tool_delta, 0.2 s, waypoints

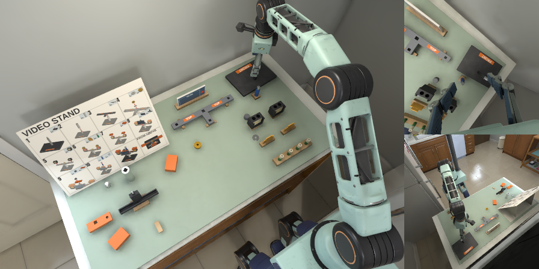R 209 792 748, 2 98 17, 13 -17 98, 88. Base. Camera 987, 0 88 47, 100 0 0

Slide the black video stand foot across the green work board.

R503490543500500501500 B500499500
